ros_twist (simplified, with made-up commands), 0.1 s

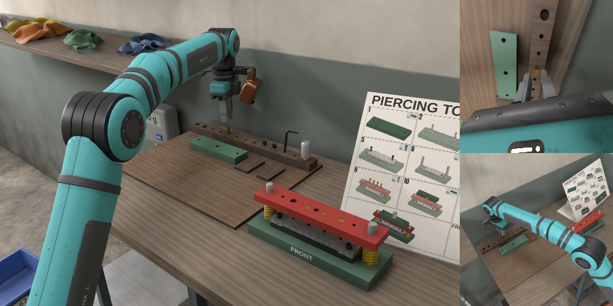R 973 37 91, -1 0 -100, 100 4 0, 20. Base. Camera -111 -486 572, 81 39 -45, 40 -91 -6

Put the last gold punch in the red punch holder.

twist: {linear: {x: 0.001, y: -0.011, z: -0.001}, angular: {x: 0.00, y: 0.00, z: 0.00}}
gripper: {position: 0.020}
cmd_vel: {linear: {x: 0.000, y: 0.000}, angular: {z: 0.00}}
